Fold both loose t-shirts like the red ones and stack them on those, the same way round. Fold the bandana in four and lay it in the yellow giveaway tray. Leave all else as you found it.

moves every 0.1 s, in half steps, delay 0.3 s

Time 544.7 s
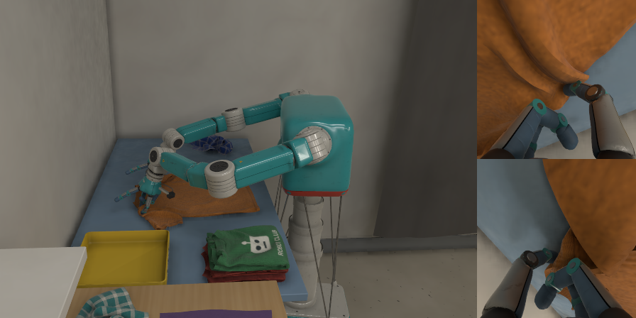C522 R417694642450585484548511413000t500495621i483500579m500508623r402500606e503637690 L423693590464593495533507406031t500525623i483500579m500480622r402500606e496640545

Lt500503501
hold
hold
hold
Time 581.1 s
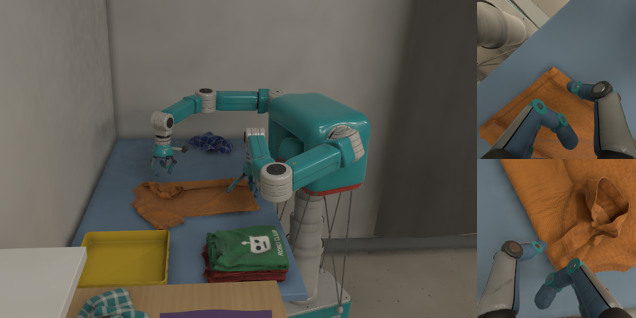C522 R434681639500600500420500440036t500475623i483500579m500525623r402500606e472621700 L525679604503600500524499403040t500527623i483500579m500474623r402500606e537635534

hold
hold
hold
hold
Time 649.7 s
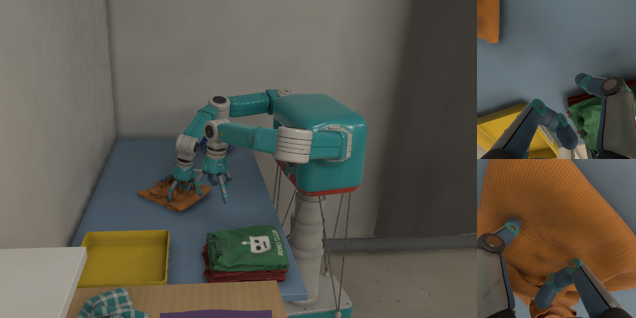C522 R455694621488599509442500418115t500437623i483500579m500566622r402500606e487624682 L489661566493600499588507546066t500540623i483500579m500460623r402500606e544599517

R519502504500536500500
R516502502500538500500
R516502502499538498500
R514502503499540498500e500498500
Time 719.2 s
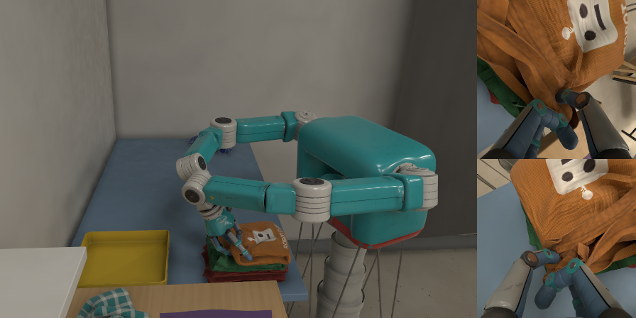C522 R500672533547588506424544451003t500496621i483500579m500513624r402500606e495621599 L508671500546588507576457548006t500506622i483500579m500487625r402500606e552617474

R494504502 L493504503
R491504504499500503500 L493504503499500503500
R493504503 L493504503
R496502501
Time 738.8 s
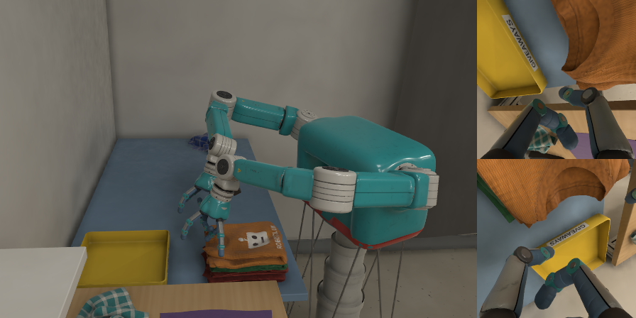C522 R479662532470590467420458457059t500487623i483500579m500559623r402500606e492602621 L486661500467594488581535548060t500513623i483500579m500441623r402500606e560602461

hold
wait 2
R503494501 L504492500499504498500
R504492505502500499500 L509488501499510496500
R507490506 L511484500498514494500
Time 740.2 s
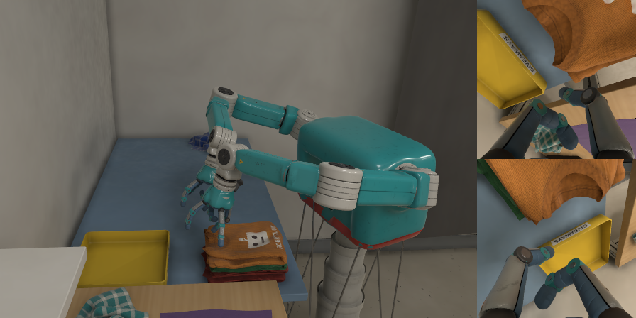C522 R481658534473592471418462456059t500487623i483500579m500559623r402500606e493600621 L491654499473596493592528529060t500513623i483500579m500441623r402500606e562600459

R509488507504502499500 L519482499497524493500
R510488509505502496500 L517484500498526494500
R510488509505502496500 L518486497496526495500
R512488508505502496500 L520488496495528493500e509488495
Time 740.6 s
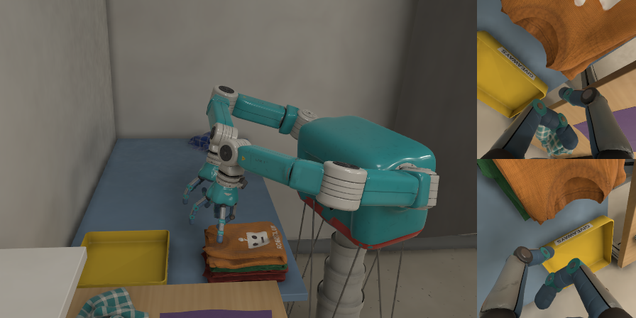C522 R483656535475593474417465456059t500487623i483500579m500559623r402500606e493598621 L495651499478597496597523510060t500513623i483500579m500441623r402500606e564599457

R513488510 L521488498493528494500
R513488510503500497500 L523488498494530496500
R513490510505502496500 L523488498496530495500
R513490510505502496500 L525488497495530493500
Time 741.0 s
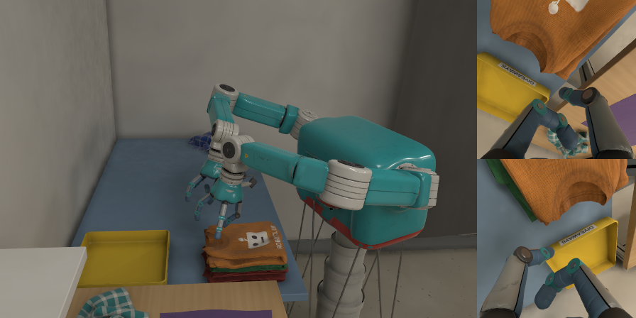C522 R485654537477595477416469456059t500487623i483500579m500559623r402500606e494597622 L499649498481598497598519489060t500513623i483500579m500441623r402500606e566597455

R513490510505502496500 L525490497495532493500
R513490512505502496500 L525488497496534495500
R513488512503502497500 L524490495496534495500
R513488512503502497500 L526490496496534495500
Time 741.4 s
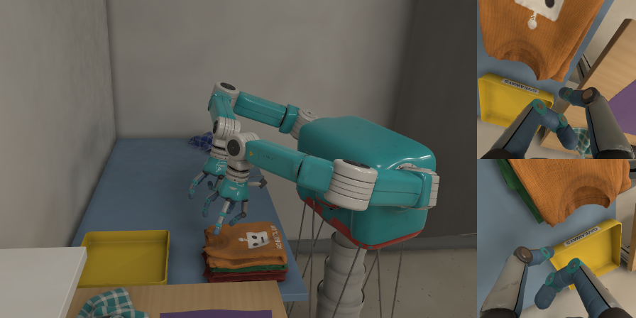C522 R488653540480596481414473456059t500487623i483500579m500559623r402500606e494596622 L504647497485599498593514466060t500513623i483500579m500441623r402500606e568596453

R514490514505502496500 L526490496496534495500
R516490513505502496500 L526490496496536495500
R516488513503502497500 L526492496496536495500
R514488514503504497500 L525492497496536495500
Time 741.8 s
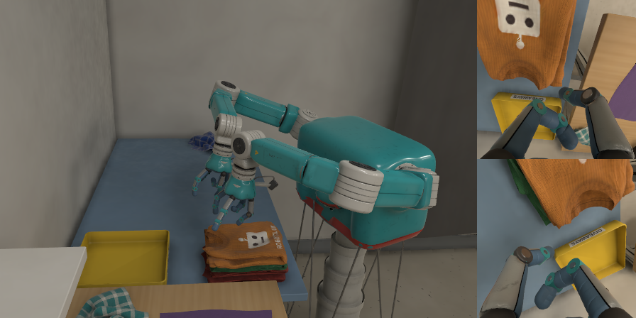C522 R491651542482597484413477457059t500487623i483500579m500559623r402500606e495594623 L509645496487599498581509443060t500513623i483500579m500441623r402500606e570596450

R515490516504504494500 L524492495497536497500e515494488
R514492514504502494500 L525492497497536497500
R516492513503502497500 L523492498499536496500
R516490513503504497500 L521496498499536496500
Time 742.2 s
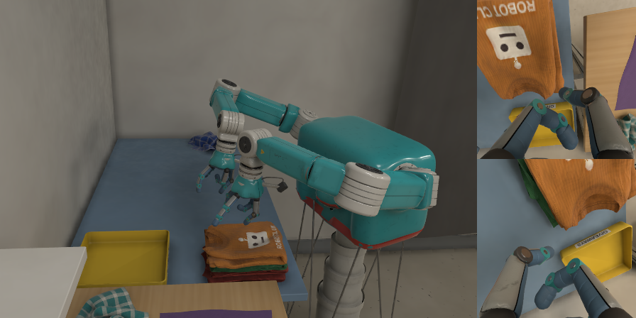C522 R493649545485598487411481458059t500487623i483500579m500559623r402500606e495593624 L514644495490599498563505422060t500513623i483500579m500441623r402500606e573596448

R516490513505504496500e504488505 L520496496497536497500
R514492514505502496500 L521496498497536497500
R515494516503502497500 L519496499499534496500
R516494513502504495500 L519498499499534496500
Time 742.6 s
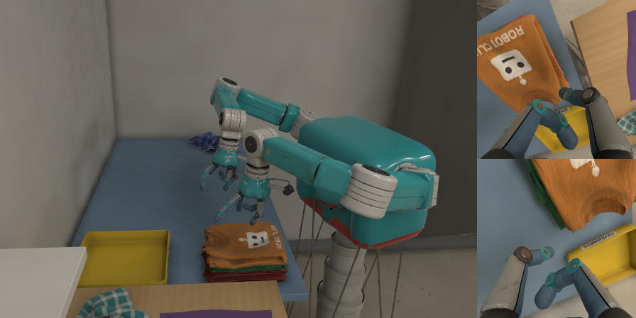C522 R497648548488599490410485460059t500487623i483500579m500559623r402500606e496591625 L518643494492600499539502408060t500513623i483500579m500441623r402500606e575596445

R516494513503504497500 L519498499499536496500
R516496513503504497500 L517498500499536496500
R518496512503504497500 L517498500499534498500
R515496511503502497500 L515498501499534498500
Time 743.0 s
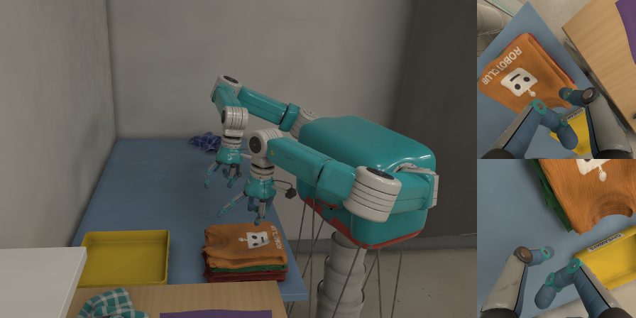C522 R499647550491599492408488461059t500487623i483500579m500559623r402500606e496591626 L522643494494600499517500401060t500513623i483500579m500441623r402500606e576597444

R514496509503502497500 L514498499499532498500
R515498511501504497500 L514498499499532498500e507498495
R515498511501504497500 L514498499499532498500
R517498511503504497500 L513498501497530499500
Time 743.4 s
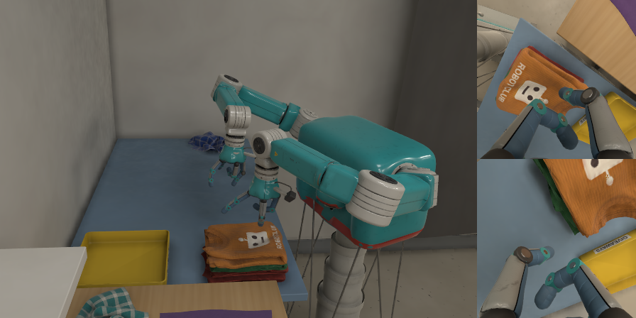C522 R502647553493600494408491463059t500487623i483500579m500559623r402500606e496590627 L525643494496600500491499400060t500513623i483500579m500441623r402500606e577598443

R516498509 L513498499499530498500
R514498509501502497500 L513498499499530498500
R514496509501504497500 L513500499499528498500
R514496509503504497500 L511500500499526498500
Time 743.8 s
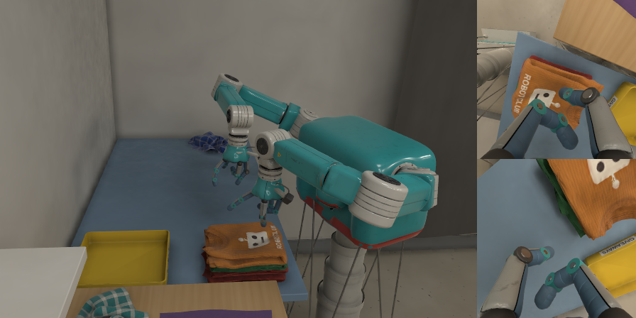C522 R506647555495600496406494466059t500487623i483500579m500559623r402500606e496590628 L528644493497600500465499406060t500513623i483500579m500441623r402500606e578599441

R512498508 L511500500499526498500
R512498508501502497500 L511500500499524498500
R514498508501504497500 L509500501500524500500
R514498508 L507500502500522500500
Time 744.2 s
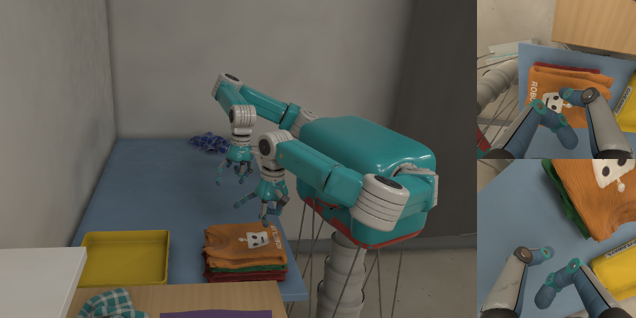C522 R509647557497600498405496468059t500487623i483500579m500559623r402500606e497589629 L530644493499600500446499416060t500513623i483500579m500441623r402500606e579600440

R511496506502502499500 L507500502500522500500
R509496507501502497500 L507500502501520497500
R511498506501502497500 L508500499501518497500
R511498506 L506500500500518500500
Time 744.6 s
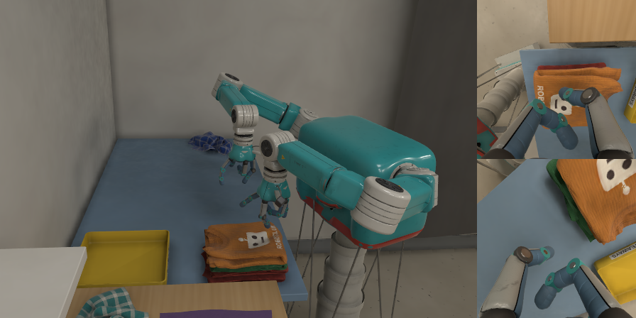C522 R511647559498600499405498470059t500487623i483500579m500559623r402500606e497589630 L532645493499600500433499426060t500513623i483500579m500441623r402500606e579601440

R510498505502502499500 L507500502500518500500
R508496505 L505500502500516500500
R508498505500502500500 L504500500500512500500
L504498500500508500500
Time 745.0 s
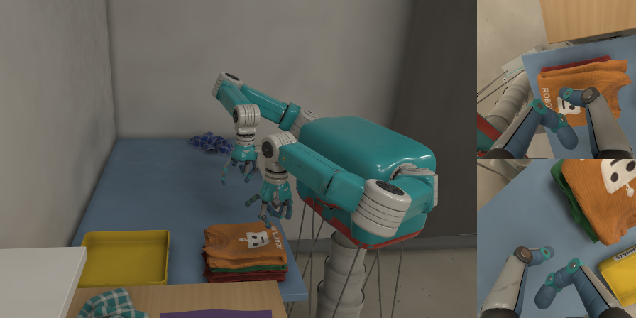C522 R513647560499600500404499471059t500487623i483500579m500559623r402500606e497589630 L533645493500600500423500436060t500513623i483500579m500441623r402500606e580602439

hold
hold
L500498500
Lt500509500m500509500e503490501
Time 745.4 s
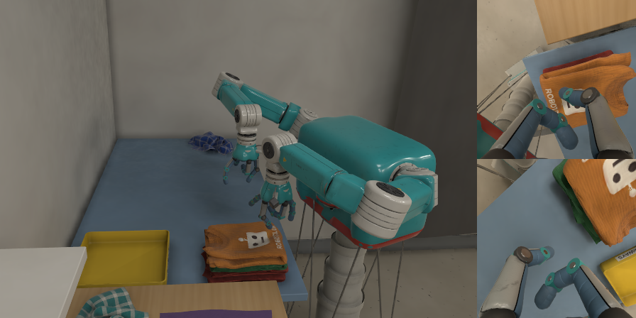C522 R514647560499600500404499472059t500487623i483500579m500559623r402500606e497589631 L533646493500600500419500441060t500513623i483500579m500441623r402500606e580603439

Lt500510500m500516501
Lm500516501
Lm500514500
Lm500513500
Lm500512500
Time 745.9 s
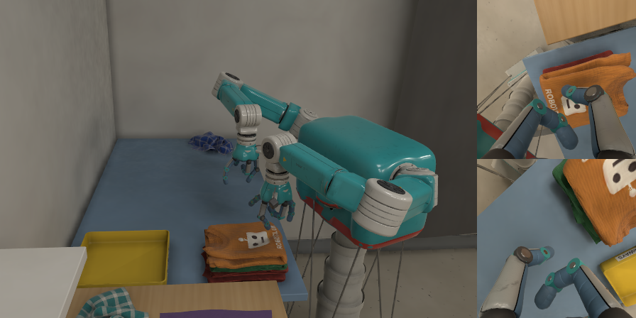C522 R514647560500600500404499472059t500487623i483500579m500559623r402500606e497589631 L533646493500600500419500441059t500520623i483500579m500448624r402500606e580601439

Lm500511500
Lm500511499
Lm500510499
hold
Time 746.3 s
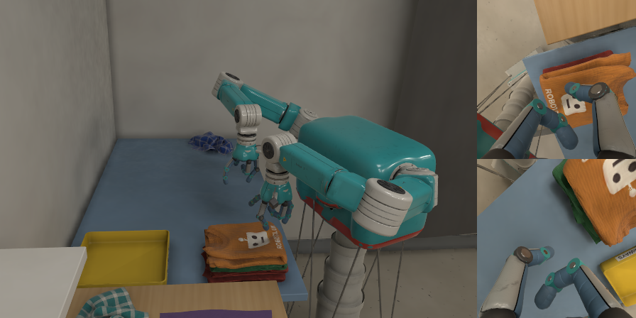C522 R514647560500600500404499472059t500487623i483500579m500559623r402500606e497589631 L533646493500600500419500441044t500523623i483500579m500466624r402500606e580601439

hold
Lm500501500
hold
Rt500490500m500491500
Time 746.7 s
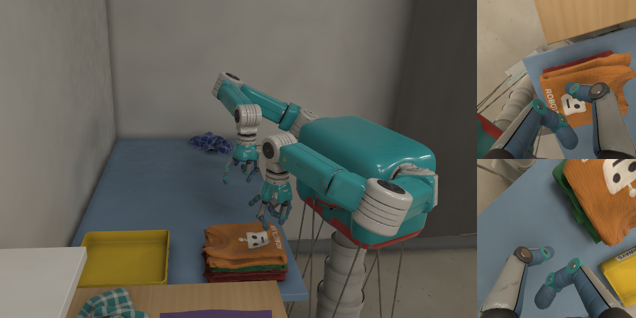C522 R514647560500600500404499472059t500487623i483500579m500559623r402500606e497589631 L533646493500600500419500441035t500523623i483500579m500476623r402500606e580601439

Rm500484501
Rm500484501
Rm500486501
Rm500487500
Rm500487500
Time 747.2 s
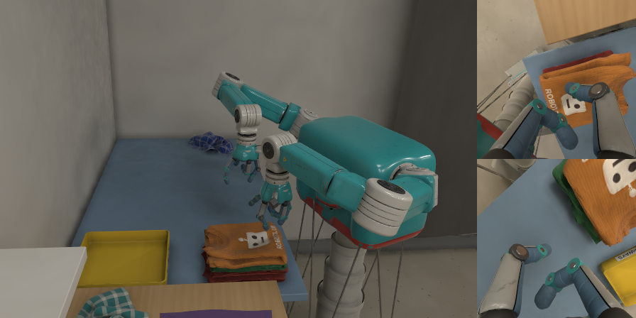C522 R514647560500600500404499472057t500479623i483500579m500549624r402500606e497589631 L533646493500600500419500441033t500523623i483500579m500477623r402500606e580601439

Rm500488499
Rm500488499
Rm500491499
hold
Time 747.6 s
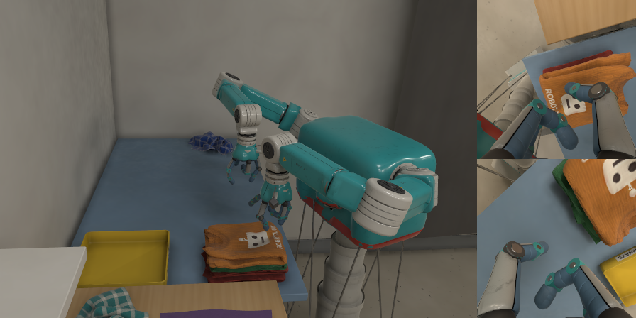C522 R514647560500600500404499472043t500477623i483500579m500534624r402500606e497589631 L533646493500600500419500441033t500523623i483500579m500477623r402500606e580601439

hold
hold
hold
B500500497
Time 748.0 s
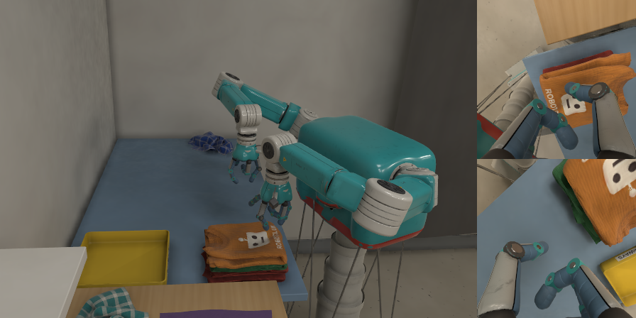C522 R514647560500600500404499472033t500477623i483500579m500524623r402500606e497589631 L533646493500600500419500441033t500523623i483500579m500477623r402500606e580601439

B500500493
B500500486
R503496501 B500500480
B500499475
B500498470
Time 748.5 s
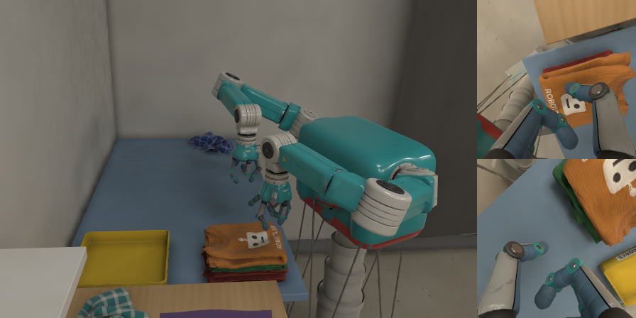C522 R514647561500600500404500473033t500477623i483500579m500523623r402500606e497589631 L533646493500600500419500442033t500523623i483500579m500477623r402500606e580601439

R501498502 L501498502 B500497466
B500496462
B500495457
B500493453
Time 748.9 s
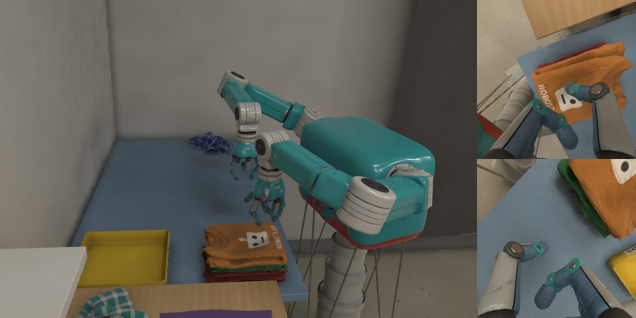C522 R514647567499600500402499480033t500477623i483500579m500523623r402500606e502589638 L528646498500600500415500448033t500523623i483500579m500477623r402500606e571601441

L498498501 B500491449
B500490445
R501498502 B499488442
B499486439
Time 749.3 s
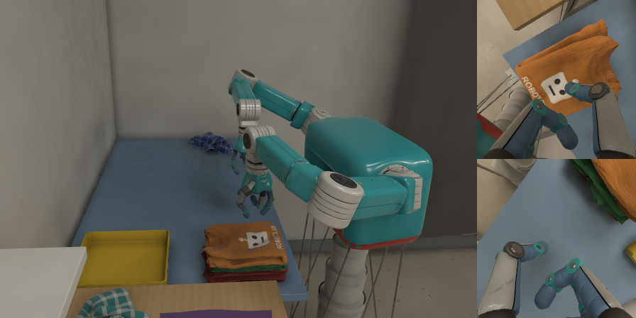C522 R515647578499600500400499492033t500477623i483500579m500523623r402500606e512589650 L520646508500600500409500459033t500523623i483500579m500477623r402500606e555601445

B499483435
L501498502 B500481432
L501498502 B500479429
B500476428
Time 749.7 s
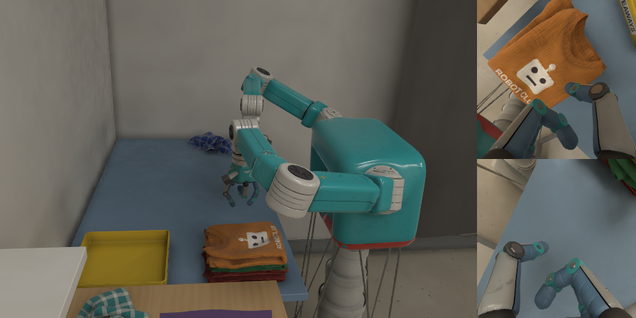C522 R519647594499600500401499513033t500477623i483500579m500523623r402500606e533589667 L510646525500600500402500478033t500523623i483500579m500477623r402500606e528601458

B501473426
R501498502500502500500 B502471419
B503468420
B505466419
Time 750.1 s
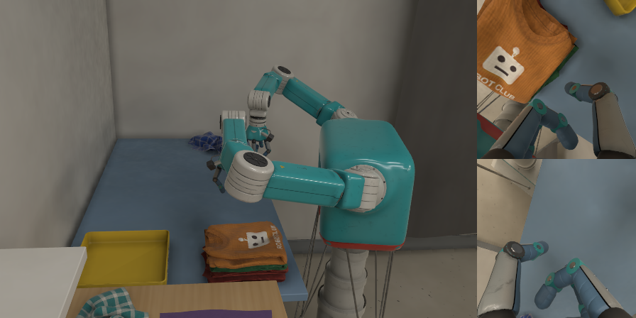C522 R527647610499600500406499534033t500477623i483500579m500523623r402500606e558589679 L503646545500600500400500500033t500523623i483500579m500477623r402500606e506601477

L501498502 B506463424
B506460434
B506457437
R501496497 B505454438
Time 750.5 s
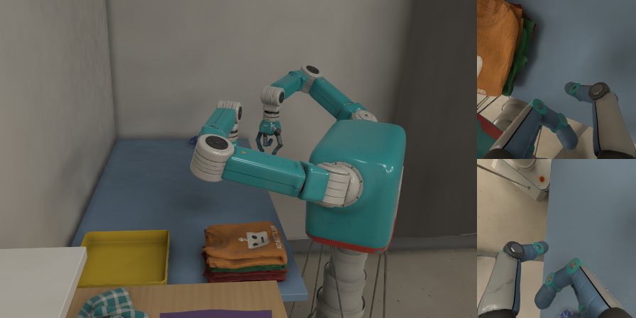C522 R541647630499600500420499559033t500477623i483500579m500523623r402500606e590589687 L500646573500600500404500528033t500523623i483500579m500477623r402500606e483601507

B504452437
B504449436
B504446438
B504443440
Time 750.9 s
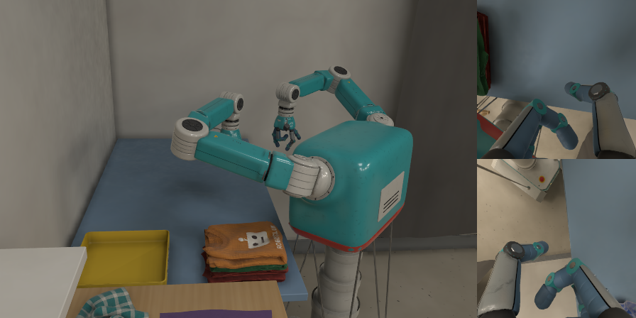C522 R554647642500600500435499576033t500477623i483500579m500523623r402500606e611589687 L502646596500600500412500548033t500523623i483500579m500477623r402500606e472601530

B503441442
B503438444
B503435446
R501498502 B502433447
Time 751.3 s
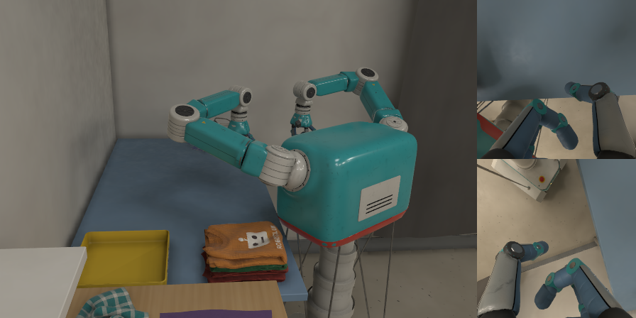C522 R572647652500600500456499590033t500477623i483500579m500523623r402500606e638589681 L509646620500600500427500569033t500523623i483500579m500477623r402500606e465601565

B501430451
B501427455
B501425458
B500423461
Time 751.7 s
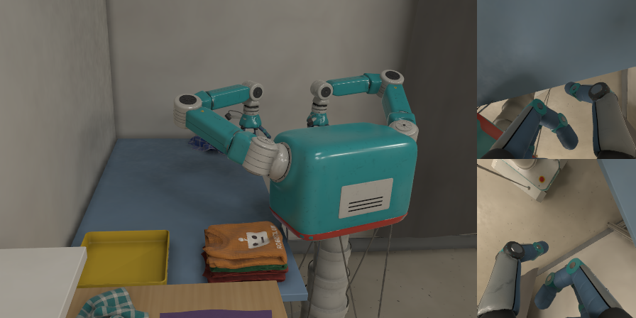C522 R589647658500600500477499597033t500477623i483500579m500523623r402500606e660589671 L521646641500600500445500583033t500523623i483500579m500477623r402500606e465601597

B500420466
B500418470
L500498500 B499416474
B498414478
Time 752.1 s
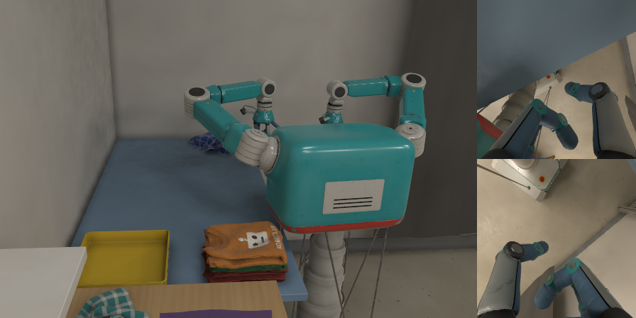C522 R606647660500600501498499600033t500477623i483500579m500523623r402500606e680589657 L536646658500600500464500593033t500523623i483500579m500477623r402500606e473601630

R501498497500498500500 B498412483
B499410489
R497496497 B499410484
B497411459
